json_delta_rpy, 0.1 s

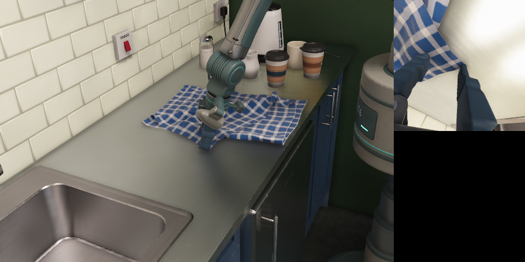R 635 63 927, 25 -13 -96, 7 99 -12, 60. Camera 649 1140 1564, 1 -88 -48, -100 2 -5

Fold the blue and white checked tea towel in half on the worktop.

{"arm": {"position": {"x": 0.2, "y": 1.4, "z": -0.7}, "rotation": {"roll": 3.1, "pitch": 0.0, "yaw": 1.0}}}
